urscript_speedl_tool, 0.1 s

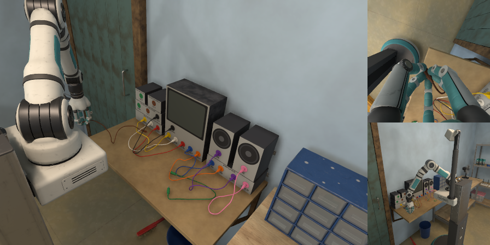R -485 723 1053, 1 100 0, 98 -1 20, 19, tips 0 -21 146, 9 -3 146, 9 11 145, -11 13 145, -13 -4 146. Base. Camera 853, 4 55 83, 100 -7 0

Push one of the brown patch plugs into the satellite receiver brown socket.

speedl(in_tool([-0.035, -0.064, -0.142, -0.05, 0.01, -0.48]), a=5)
rq_move(248)
set_thumb([0.000, 0.000, 0.000])
set_index([0.000, 0.000, 0.000])
set_middle([0.000, 0.000, 0.000])
set_ring([0.000, 0.000, 0.000])
set_little([0.000, 0.000, 0.000])
set_base([0.000, 0.000, 0.00])
